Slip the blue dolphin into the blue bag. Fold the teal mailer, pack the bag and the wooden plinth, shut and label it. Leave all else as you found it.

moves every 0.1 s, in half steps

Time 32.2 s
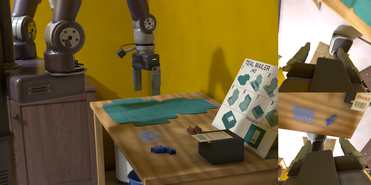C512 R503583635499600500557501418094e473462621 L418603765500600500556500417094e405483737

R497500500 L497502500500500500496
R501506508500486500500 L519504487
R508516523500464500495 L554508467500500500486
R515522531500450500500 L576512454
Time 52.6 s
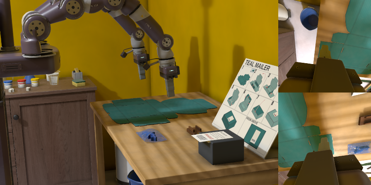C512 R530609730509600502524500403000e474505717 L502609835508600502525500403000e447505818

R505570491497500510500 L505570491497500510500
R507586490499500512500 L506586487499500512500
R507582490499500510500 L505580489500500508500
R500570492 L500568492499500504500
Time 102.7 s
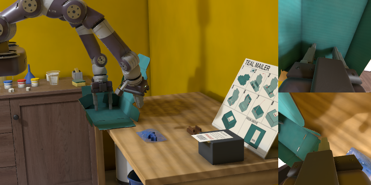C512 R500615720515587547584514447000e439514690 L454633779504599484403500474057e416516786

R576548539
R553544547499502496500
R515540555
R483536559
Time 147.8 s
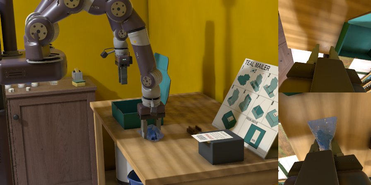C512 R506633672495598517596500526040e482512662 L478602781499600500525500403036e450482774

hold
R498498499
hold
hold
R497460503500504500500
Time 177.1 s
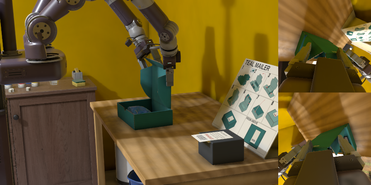C512 R527586723502584554498554416089e478489679 L514585758536583457552444435088e448486772

R462512495 L465522469
R457514496 L461528470
R456516496 L461534470
R456520496 L461540470
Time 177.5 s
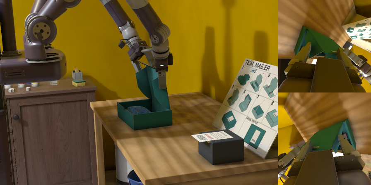C512 R519589721503585553499553415089e475486679 L506587754536582455551443436088e444485770

R458520494 L464536473
R459522492 L462524479
R457526492 L459526482
R460532493 L461534485
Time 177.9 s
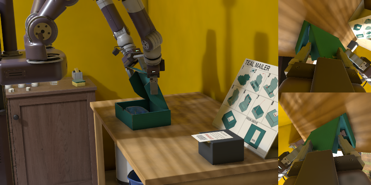C512 R511594719502584554498554416088e474487679 L499594749534584458553446435088e443487767

R465538490 L466540488
R470544487 L467544491
R472546482 L468548495
R479546473502500501500 L467548505
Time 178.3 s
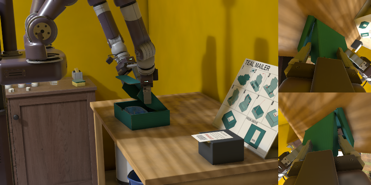C512 R504604717502584554498554416088e475492678 L492603748534584458552445435088e442493767

R485544465 L468548518
R490546462 L469546522
R497538466 L476538524
R522492488 L510494522
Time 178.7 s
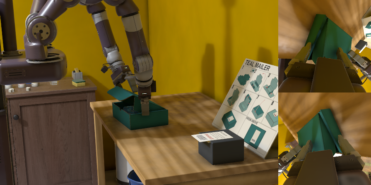C512 R503613710502584555498555416089e478500673 L487612752534584457553445435087e441500771

R547442509 L544446521
R561418513 L555418524
R557414504 L549412531
R548410485 L530408540
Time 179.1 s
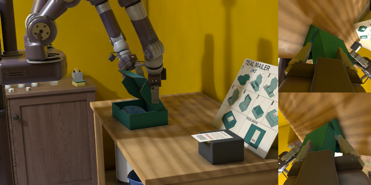C512 R514598711502584555498555416088e477491674 L497598758534584458553446435088e442490773

R537412473 L513412543
R519444478 L502442528
R505480491
hold
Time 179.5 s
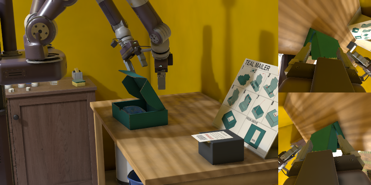C512 R519586708502584555498555416088e475484671 L498586764534584458553446435088e439482775

hold
L499498498
R497498497
R494496498493488496497 L499500502504512495494
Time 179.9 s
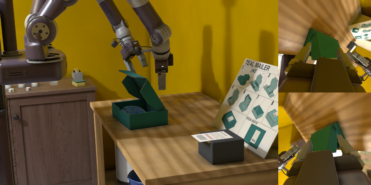C512 R520586708502584555498555416088e475484671 L499586764534584458553446435088e439482775

R492494498482464491497 L500506508510536486500
R493492496477448487500 L500512515514552481475
R493492496475444485495 L501512517514558481500
R490492497473444484490 L501510517514558481479
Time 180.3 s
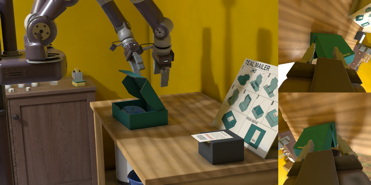C512 R518585707494591541531540414080e474483675 L499588767529584454521447418061e441486778

R491492495473444484500 L499510516514558479500
R491492495473444484494 L500512515514556479479
R490492497473444484500 L501512513514556479500
R490492499473444484495 L510516501516556480481
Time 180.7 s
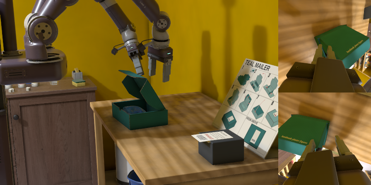C512 R516584706493598519568518429069e471480681 L500591770522585451475456413019e444491781

R489490501475446485500 L520524481516556480500
R486488506478448481494 L530532461514558479500
R481486515483450479500 L538538446514558479500
R475482528488452478500 L542540439514556479500
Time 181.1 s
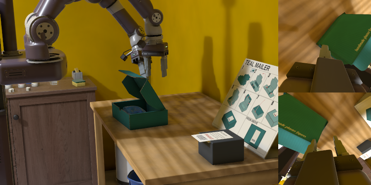C512 R514582708504600502592498460058e465476687 L506598764513587453434472430000e451499777

R469480541494454477500 L543540437514556479500
R468478547496456476500 L541542437514552479500
R465478548499456475500 L539546436514546481500
R465476550499456475500 L531552436508534486500
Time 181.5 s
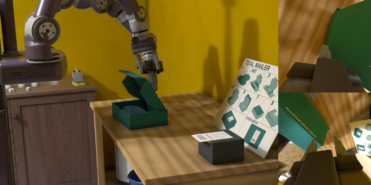C512 R507577718522598503597479494058e454470691 L515608751508590458409489460000e459510768

R463478550498458477500 L520560437504516493500
R461478549498458477500 L506556450501504496500
R458478551501456475500 L492546464
R466482538501466482500 L487528480
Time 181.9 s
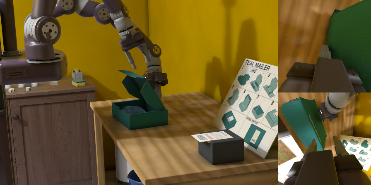C512 R499573729538592512589461525058e443467692 L517620740507591458406492468000e462521762

R480492517500484492500
hold
hold
hold
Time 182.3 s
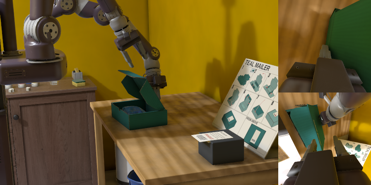C512 R497572732540591514585458531058e441467692 L516622739507591458406493467000e462522761

hold
hold
R499498496
hold
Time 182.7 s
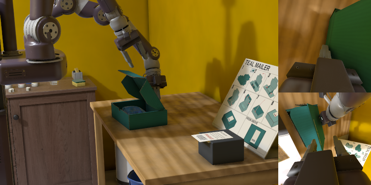C512 R497572731540591514585458531058e441467692 L516621739508591458406493467000e462521761

hold
hold
R488518499
R480538498
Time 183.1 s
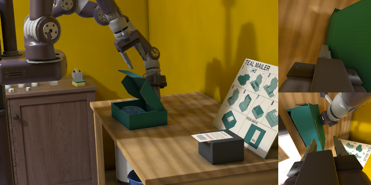C512 R496575731540591514585458531058e441468692 L516621739508591458406493467000e462521761

R480544498
R487540496
R495540496
R497542497
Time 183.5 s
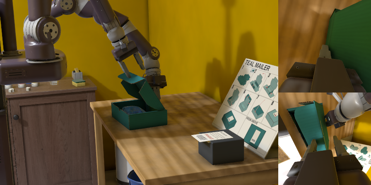C512 R494584731540591514585458531058e441475693 L516621739508591458406493467000e462521761

R495544496
R489544495
R484546491500498500500
R484546491
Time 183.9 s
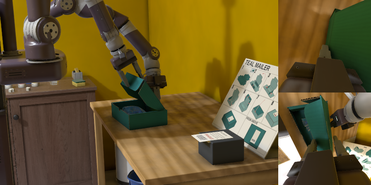C512 R492593730540591515585458531058e441483694 L516621739508591458406493467000e462522761

R482548491
R481548493
R478554490
R474564488
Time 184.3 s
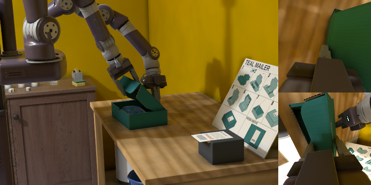C512 R489601729543589515583454531067e437492692 L516621739508591459406493467000e462522761

R484560491e513540514 Le500500500
R488562492 L497500497
R488562492
R467580472e535524531
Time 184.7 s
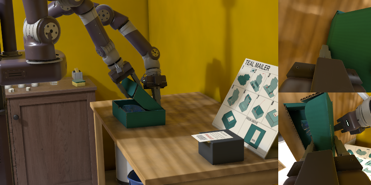C512 R491605733546587519582450528062e436499691 L517622740508591459406493467000e462522761

R456576458e530516525
Re522508517
hold
hold
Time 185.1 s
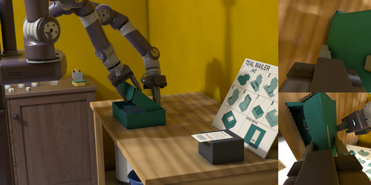C512 R490607733546587519582450528063e437500692 L517621739508591459406493467000e462522761

R498500499500500500493 L498500499500500500500
R498500499500500500504
R496506493
L499496498
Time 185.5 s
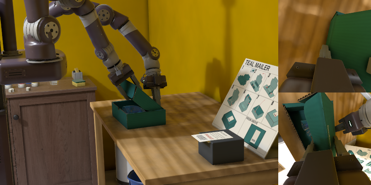C512 R491605734548585521581448528059e437499692 L517622740508591459406493467000e462522761

R493510490
hold
hold
hold
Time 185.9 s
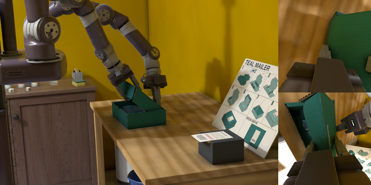C512 R492604735549585522580447527058e437499692 L517621740508591459406493467000e462521761

hold
hold
hold
hold
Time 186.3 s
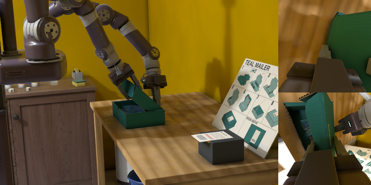C512 R492605734548585521581448527059e437499692 L517621740508591459406493467000e462521761

hold
hold
hold
hold
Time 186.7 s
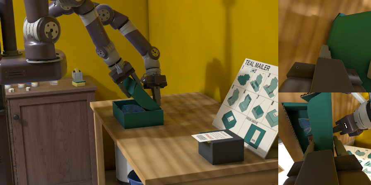C512 R491605734548585521581448527062e437499692 L517621740508591459406493467000e462521761

hold
hold
R437594430477500523500 L499498498500500500500
R518472516506500493500
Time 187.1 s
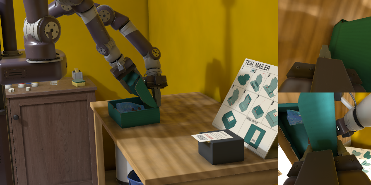C512 R497596741554580527577440523060e436497691 L517621740507590458406492467000e462522762

R546430544518500482500 L513488506504496495500
hold
hold
R501492502 L497502497501500498500
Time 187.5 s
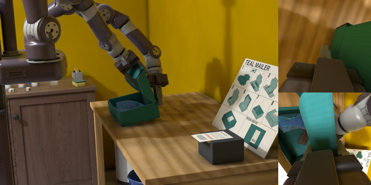C512 R500591744557576530574436521060e435497691 L519620741509591459406494466000e462521762

hold
hold
hold
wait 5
L507494512
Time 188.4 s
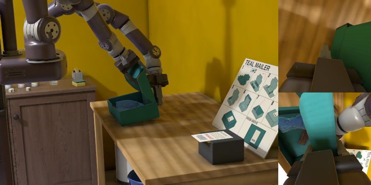C512 R500591744557576531574436520060e435496691 L519620741509591459406494466000e462521762

R499498498 L515488529
R501506498 L510486538
R502512499 L500486544
R502514499e515506513 L491486547e499500516
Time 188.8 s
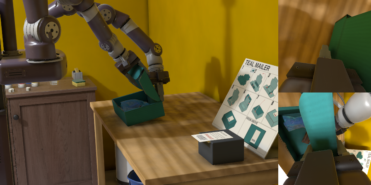C512 R501592744557576531574436520060e436497691 L521618748510591459406494466000e462521766

R502514499 L483488551e493490531
R504514501 L481490553
R504514501 L482492547
R504512499 L490494528
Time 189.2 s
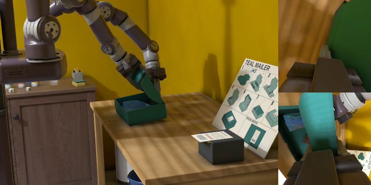C512 R502596745557576531574436520060e438499693 L518616760510591459406495466000e460518773

R502512499502500501528
R501508498 L499498498
hold
hold
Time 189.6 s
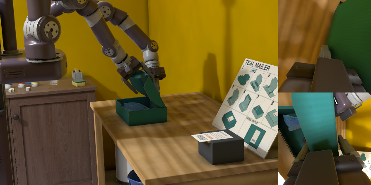C512 R503598745557576531574436520088e439501694 L517616761510591459406495466000e460518774

hold
hold
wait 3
L495484540503506490500
L493470583507512483500
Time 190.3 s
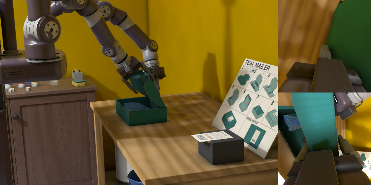C512 R503598745557576531574436520088e439501694 L517615764512591459406498467000e459517776

L490464599507512483500
R496496499 L490466593504508485510
R490484493 L489470568498494491506
R481474486 L488476540493480502507
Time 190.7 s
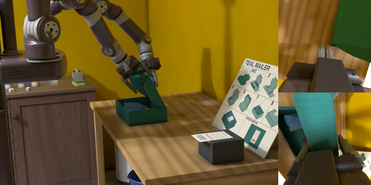C512 R502597745557576531574436520088e438500693 L515608784520590461405508470002e454513785

R476468483 L489476524490472507500
R475466485 L490476520487468509507
R475466487 L489478518485466508500
R475468485 L489478518485466508507
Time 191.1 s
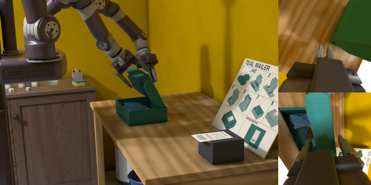C512 R497590742557576531574436520088e434493690 L514603789524587457414499449016e451509789

R477470485498502501500 L489478518487468509500
R484470485495502503500 L490476520487468509507
R491472487492504506500 L491478518485466508500
R498472487491506510500 L489478518487466509507
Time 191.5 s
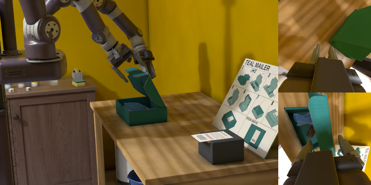C512 R493583739556578528576438521088e432485689 L512599793530584455430488430030e448506793

R501472488488508511500 L489476518487468511500
R501474488488508511500 L489476518485468510507
R499474487488508511500 L490478514485468508500
R499474487489508509500 L489478509487468511506
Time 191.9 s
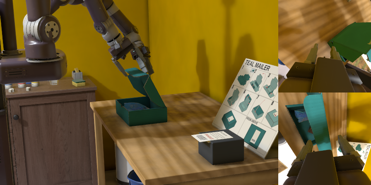C512 R493578737551584519582446521088e437473694 L510594798535582454451475417044e445502795

R501474488489508509500 L490476499488468513500
R501474488488508511500 L490476491487470515506
R502474486489508509500 L490476485487470515500
R500474485489508509500 L490476478489472518506
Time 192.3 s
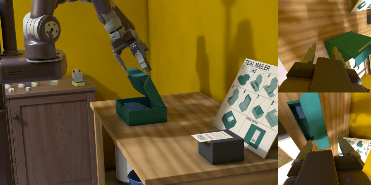C512 R494572735545589509587454520088e440465698 L508590797537581455475462411056e443497794

R500474485489508509500 L487476471488472519500
R499476487491508510500 L487474471488472519505
R498486493494504507500 L487474471486470519500
R497494497497502503500 L488474469487470517506
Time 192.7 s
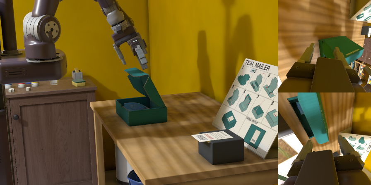C512 R494568733539592501590461519088e441462698 L505585791535583456501453412067e441490790

L488472468489472518500
L487472467488472519505
L487474465486472519500
L487472465486472519510
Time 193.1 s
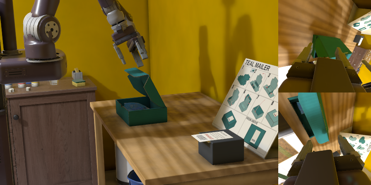C512 R493567733539592500591462518088e441462698 L503579785534583456527447420078e439484786

L487470465486472519500
L487474467489474518500
L492484479493484510500
L496492491
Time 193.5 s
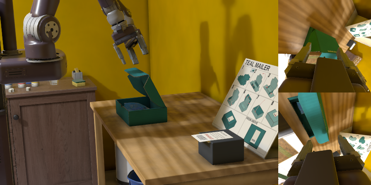C512 R493567733539592500591462518088e441462698 L501574779532584456547445431088e437479782

hold
hold
R512498489509518507500 L491500495500486500500
R526498481518534511500 L483500495500472500500
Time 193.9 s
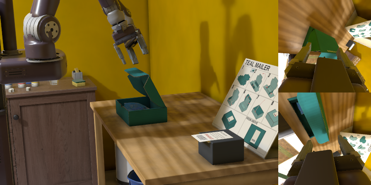C512 R494567733537593500592463513088e442462697 L500574779533584456550445433088e436478782

R530500475521542514500 L479498492500468500500
R528500475521542514500 L481498493500470500500
R527500477521542514500 L489500495500482500500
R526502476521542514500
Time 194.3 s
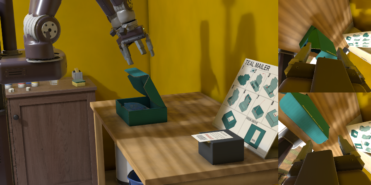C512 R501568728527596505594475478088e448463694 L497574778542583464562445445088e431475779

R524502476521542514500
R522502475521542514500 L497498497
R519504476521542514500
R519504478521542514500
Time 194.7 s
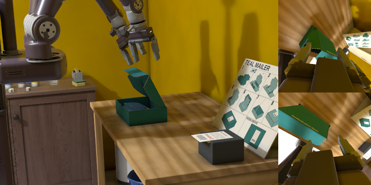C512 R506569724519597513584491447088e453464690 L497575778541584464563445445088e431475779

R517504478521542514500
R514506479521542514500
R512506479521542514500 L499498498
R512506481521542514500
